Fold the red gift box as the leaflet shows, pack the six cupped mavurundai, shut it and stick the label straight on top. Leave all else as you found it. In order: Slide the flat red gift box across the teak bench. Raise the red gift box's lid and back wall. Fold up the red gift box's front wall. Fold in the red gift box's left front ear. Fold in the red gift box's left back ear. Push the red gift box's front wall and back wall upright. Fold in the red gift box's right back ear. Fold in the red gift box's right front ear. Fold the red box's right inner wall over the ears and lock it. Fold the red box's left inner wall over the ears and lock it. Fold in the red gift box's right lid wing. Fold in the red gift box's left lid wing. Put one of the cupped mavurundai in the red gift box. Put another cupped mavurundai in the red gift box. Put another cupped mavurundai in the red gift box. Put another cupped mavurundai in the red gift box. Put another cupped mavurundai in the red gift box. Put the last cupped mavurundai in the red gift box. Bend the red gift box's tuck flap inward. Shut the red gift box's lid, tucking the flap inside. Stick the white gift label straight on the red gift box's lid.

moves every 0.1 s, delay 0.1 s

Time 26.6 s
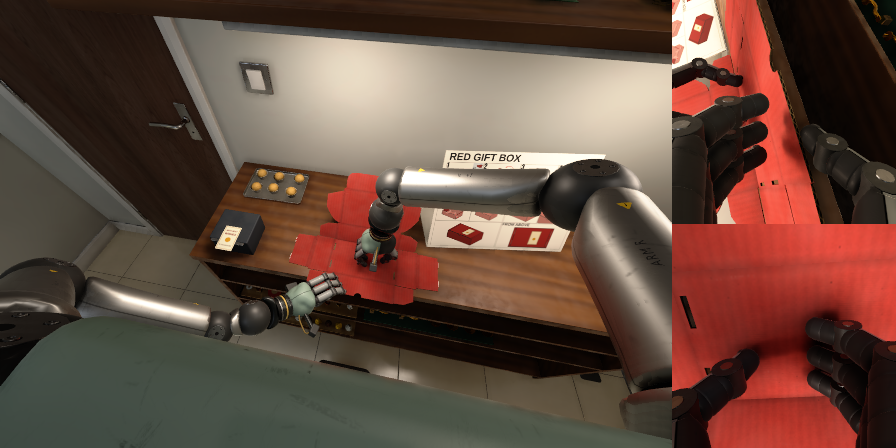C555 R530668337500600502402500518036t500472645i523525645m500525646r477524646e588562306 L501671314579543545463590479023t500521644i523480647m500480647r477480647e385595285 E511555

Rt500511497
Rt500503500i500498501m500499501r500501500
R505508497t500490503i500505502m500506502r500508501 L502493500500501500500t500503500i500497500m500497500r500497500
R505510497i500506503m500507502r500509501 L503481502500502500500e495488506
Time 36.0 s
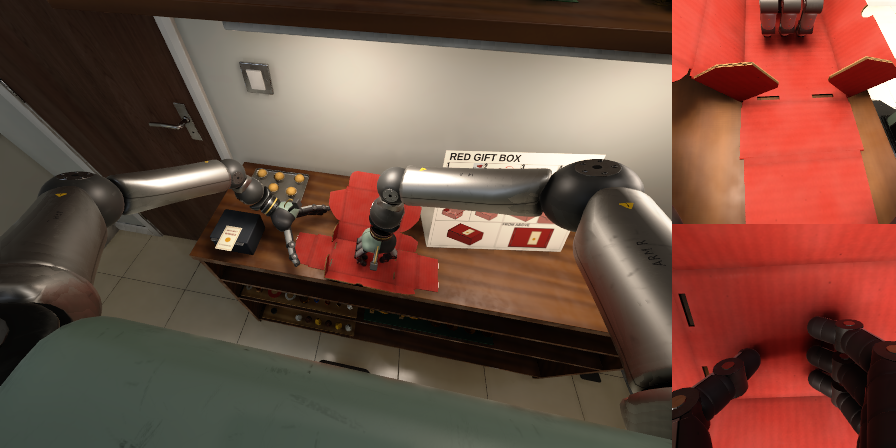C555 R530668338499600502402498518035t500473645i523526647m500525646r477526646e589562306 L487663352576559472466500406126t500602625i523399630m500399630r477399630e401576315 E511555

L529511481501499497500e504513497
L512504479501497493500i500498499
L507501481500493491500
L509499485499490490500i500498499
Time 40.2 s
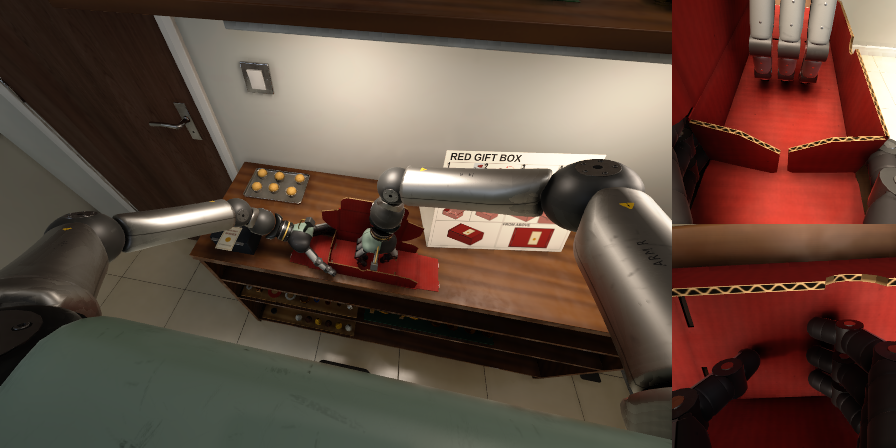C555 R530668338499600502402499517035t500472645i523525646m500525646r477526646e589562306 L501666343589543486483501401118t500572646i523434648m500436647r477435647e397589304 E511555

Ri500507504
Lt500490503i500501500r500513502
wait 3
R505505497501502498500t500499500i500510503m500503500r500502500
R507496496502503499500t500498500 Lm500511502r500514503
R511485493503502502500i500510502
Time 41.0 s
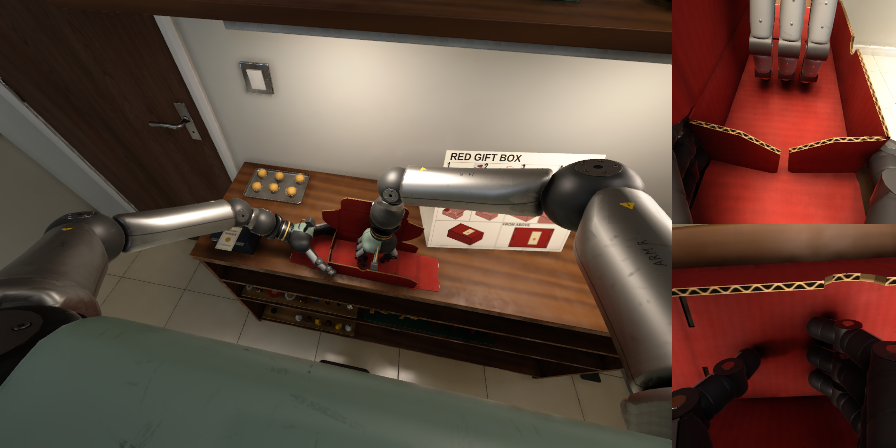C555 R530668337499600501402499518035t500473645i523526647m500525646r477526646e589561306 L502666343589543486483501401117t500572646i523434647m500436647r477436647e397589304 E511555

R517476489504499507500e537483487
R526477485506494514500i500497498e560480472 Li500499500
R533484483508491521500i500494497e575490453
R538489484510488524500i500493498e578500437
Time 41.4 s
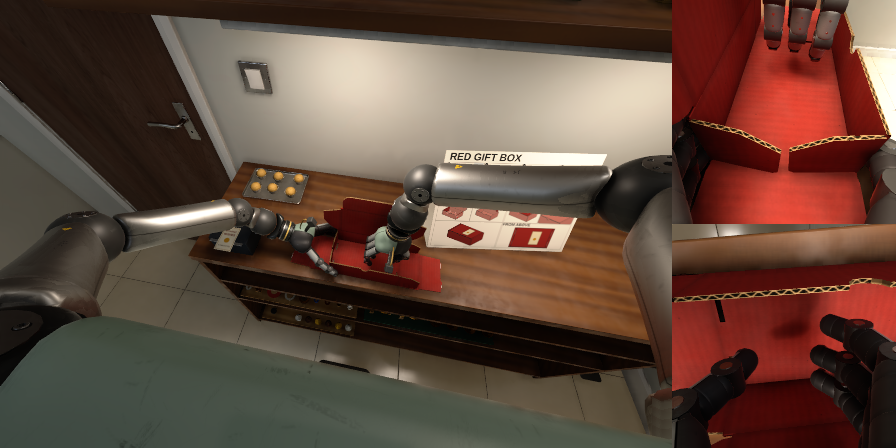C555 R537660333488599506402488516039t500471645i523535649m500528646r477528646e606555298 L502666342589543485483500401117t500572646i523433647m500437647r477436647e396589303 E511555

R538493487512485523500i500496499e565506433
R533498493516482518500e546508441
R529502497520480513500e532509450
R526505500522479511500
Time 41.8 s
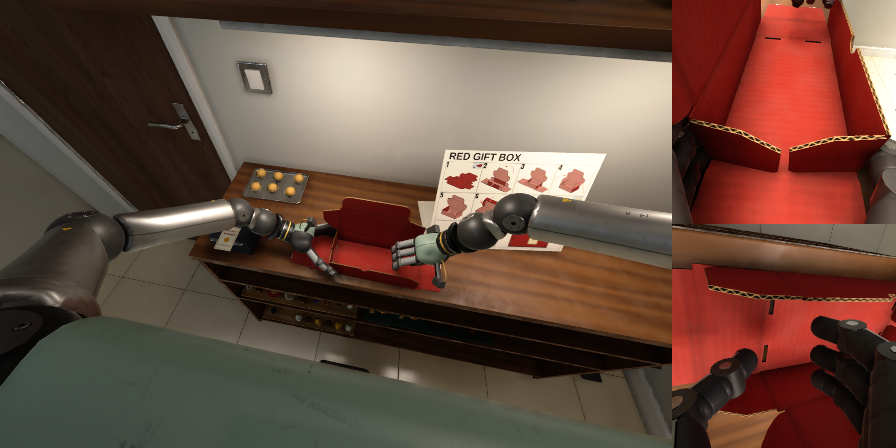C555 R551656329455588517411457490040t500470645i523528647m500528646r477528646e633556272 L501666342589543485483500401117t500572646i523432647m500437647r477436647e395589304 E511555

R526505501522478510500
R524506504523478509500
R520507508523479509500
R512509517524480507500
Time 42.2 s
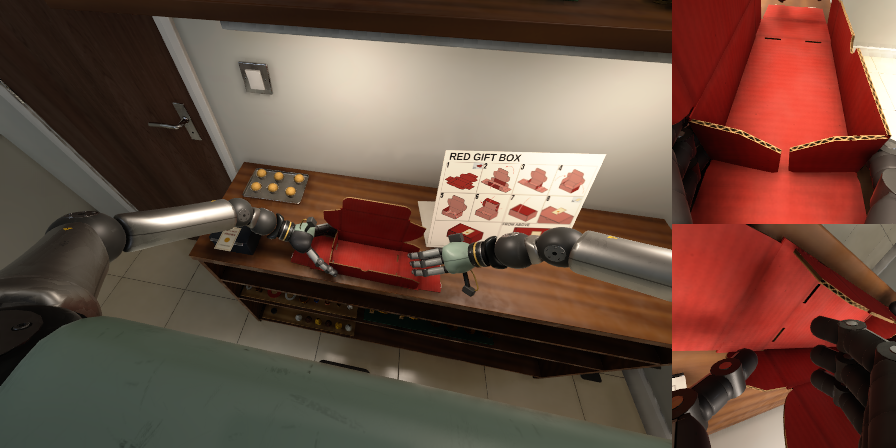C555 R562658330436572526428454448040t500470645i523528647m500528646r477528646e640560258 L502666342589543485483500401117t500572646i523432647m500437647r477436647e396589304 E511555

R503511526524482504500
R498508521517488502500
R498503508507495501500
hold
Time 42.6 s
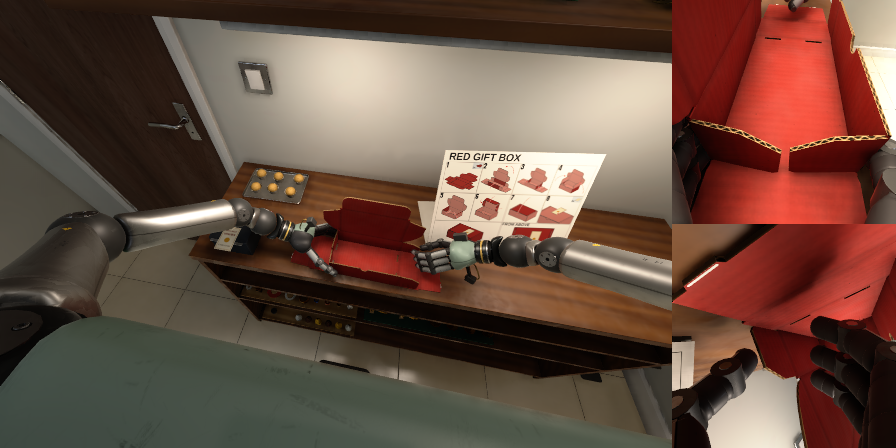C555 R564662339423557528448471419040t500470645i523528647m500528646r477528646e637566262 L502666342589543485483500401117t500572646i523432647m500437647r477436647e396589304 E511555

hold
R490500498496503501500
R480500497491506503500
R480498490485511505500
